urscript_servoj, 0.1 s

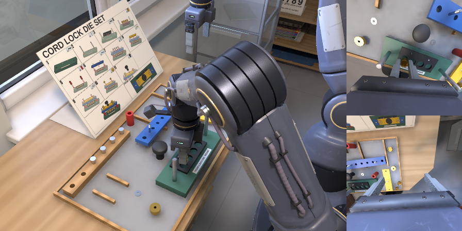R joints -1 27 -5 71 -18 82 -1, 522 -307 212, 0 0 -100, 0 -100 0, 110. L joints -24 33 7 108 -27 53 64, 394 38 77, 0 0 -100, 25 -97 0, 21. Torso joints 425. Base. Camera 147 561 740, 35 -65 -67, -88 -47 0
servoj([-0.0261, 0.4654, -0.0947, 1.2389, -0.3109, 1.4254, -0.0147]) # right
rq_move(0) # right
servoj([-0.4172, 0.5794, 0.1280, 1.8772, -0.4707, 0.9297, 1.1112]) # left
rq_move(207) # left
set_torso([0.425])
set_base([0.000, 0.000, 0.0000])

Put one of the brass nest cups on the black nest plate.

servoj([-0.4136, 0.5972, 0.1184, 1.8901, -0.4817, 0.8979, 1.1170]) # left
rq_move(254) # left
set_base([0.000, 0.000, 0.0005])
